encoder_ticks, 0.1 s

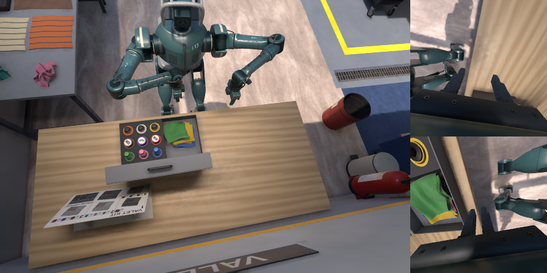R joints 96 28 -91 133 87 -90 15, 299 -63 132, 14 0 -99, -99 -1 -14, 13. L joints 131 61 -120 124 109 -85 -32, 364 248 196, 2 -1 -100, 100 1 2, 60. Torso joints 364. Base. Camera 927 -106 1287, -30 14 -94, 16 98 10
3136,2366,1016,3567,3040,1022,2219,13,3537,2741,683,3455,3286,1086,1679,60,364,0,0,2048

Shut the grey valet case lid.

3134,2367,1014,3562,3039,1023,2214,13,3534,2738,682,3450,3286,1088,1676,60,364,-18,0,2048
